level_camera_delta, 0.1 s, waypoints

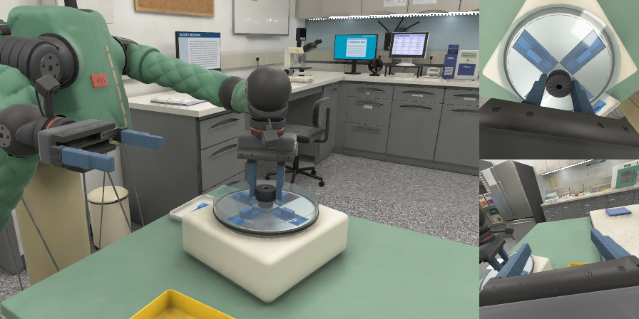R -155 153 520, 93 7 -35, -35 -2 -94, 110. L 54 296 714, 0 100 0, -97 0 24, 43. Camera 441, 0 30 95, 100 0 0

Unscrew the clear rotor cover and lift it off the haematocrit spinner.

R500501499 L500500499499498500511
